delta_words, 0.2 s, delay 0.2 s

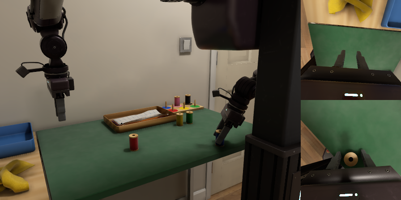R 245 351 819, -43 90 7, 16 0 99, 58. L -282 210 690, -5 99 9, -49 -10 87, 32. Base. Camera 1164, -1 24 97, 100 2 0

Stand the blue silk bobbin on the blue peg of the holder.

R down 2 away 1 tipaway 0 close 4 L right 0 B500500500
